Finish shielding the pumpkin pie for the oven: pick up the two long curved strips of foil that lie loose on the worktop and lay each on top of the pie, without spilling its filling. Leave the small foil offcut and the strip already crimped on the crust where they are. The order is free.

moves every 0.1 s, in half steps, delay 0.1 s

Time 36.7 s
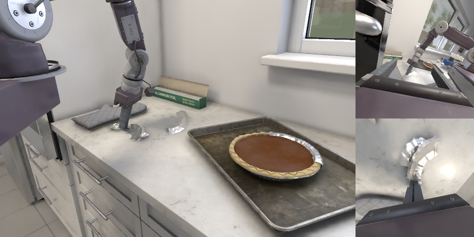C522 R449591460471595511465500406001e457468428 L364521448598507516517488402110e306456420

hold
R499500498500500500508
hold
R499498498
R499488498
R502474499
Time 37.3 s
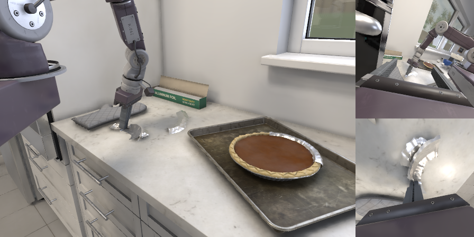C522 R448590460471595511465500406002e457468427 L364521448598507516517488402110e306456420

R501462497
R498458496
R498462496
R499470498
R500482500
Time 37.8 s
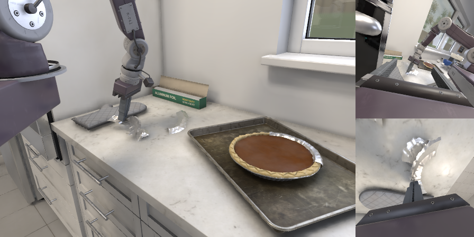C522 R448582460471595511465500406002e456461425 L364521448598507516517488402110e306456420

hold
hold
hold
hold
R513480491504496500500
R527462483506490499500
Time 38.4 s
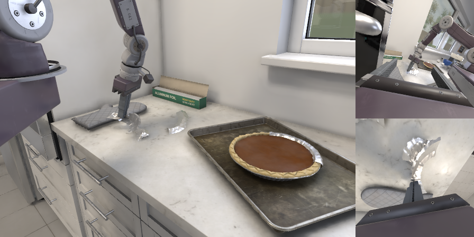C522 R449580460471595511466500406002e456458423 L364521448598507516517488402110e306456420

R547448473507484496500
R565442465509478495500
R579442457508470494500
R589448450507464492500
R594456447506460490500
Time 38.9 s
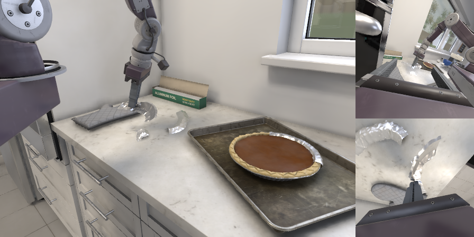C522 R465565452472595513485509402002e463448411 L364521448598507516517488402110e306456420

R594464447505458488500
R594474447502454487500
R594480447501452488500
R594484447498450488500
R594488447498450488500
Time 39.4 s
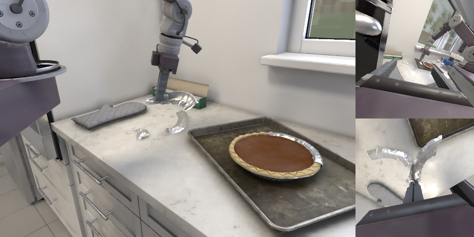C522 R487558440476597508522513403002e470447404 L364521448598507516517488402110e306456420

R593494445493450488500
R595500444492450489500
R598508445490452490500
R600516444488454490500
R597528444486456491500
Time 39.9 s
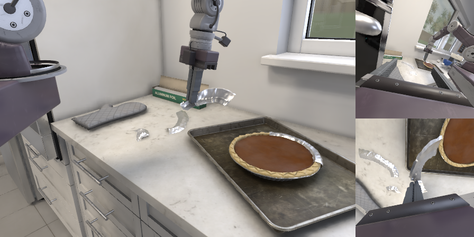C522 R515558426485599493566505425002e482457400 L364521448598507516517488402110e306456420

R595538444485458492500
R581546452487466493500
R562552462488474495500
R541548476491480496500
R524538485494486497500
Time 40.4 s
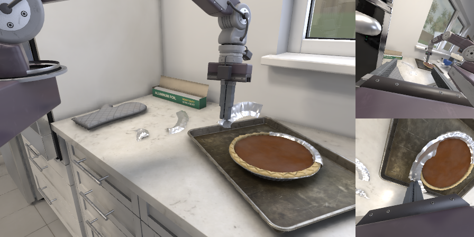C522 R536569414493597479586495449002e491476400 L364521448598507516517488402110e306456420

R510520493
R503506496
R499498498500500500500
hold
hold
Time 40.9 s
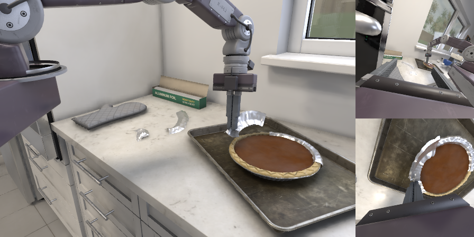C522 R538573413495597476588493453002e491480400 L364521448598507516517488402110e306456420

hold
hold
R496498497
hold
hold
R497498499
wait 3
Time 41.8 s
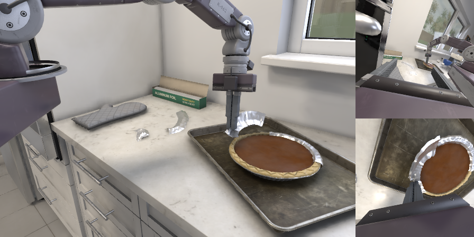C522 R538573413495597476588493453002e491480400 L364521448598507516517488402110e306456420

R499514494500500500490
R501528493
R501530493
R500522496
R499514498
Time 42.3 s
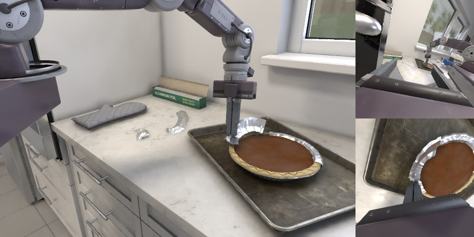C522 R539579412495597476588493452001e492484400 L364521448598507516517488402110e306456420

R497508499
R497504499
R499500498500498500513
hold
hold
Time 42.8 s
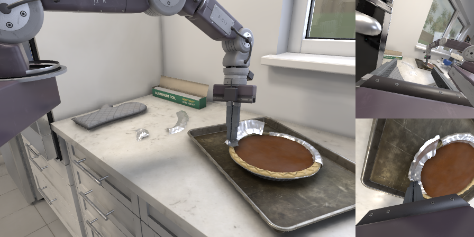C522 R539580412495597476588493453009e492486401 L364521448598507516517488402110e306456420

hold
hold
hold
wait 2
R496486497
R496472497
